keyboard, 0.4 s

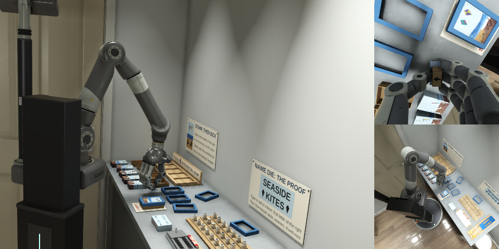R -125 599 1624, -9 99 -8, -74 -12 -66, 18, tips 0 -21 176, 30 16 178, 0 20 179, -30 16 178. Base. Camera 658, 1 18 98, 100 -7 0

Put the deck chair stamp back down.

> d1 f9 s12 e15 x3
